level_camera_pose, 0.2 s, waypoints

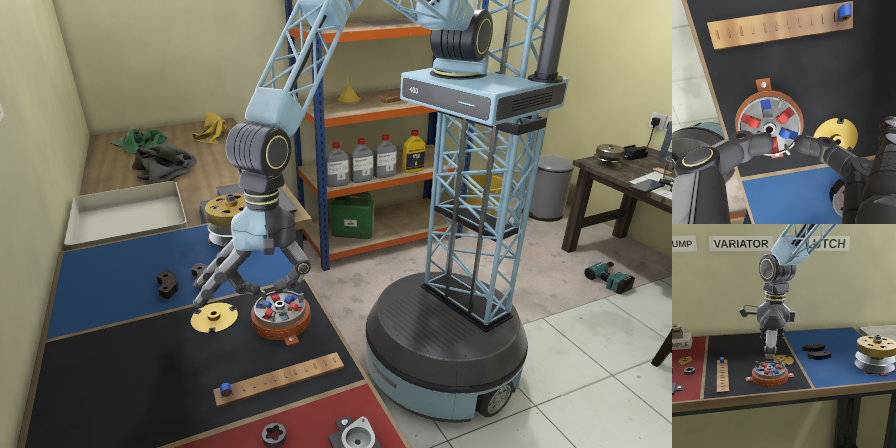R -144 542 740, -3 100 -9, -98 -5 -18, 25, tips 0 -25 158, 30 121 160, 0 23 160, -30 125 157. Camera 616, -1 47 88, 100 2 0
R464635435497600491402495482025t500500500i500500500m500500500r500500500

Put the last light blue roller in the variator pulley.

R463635430492599487400492498024i500503498m500499500
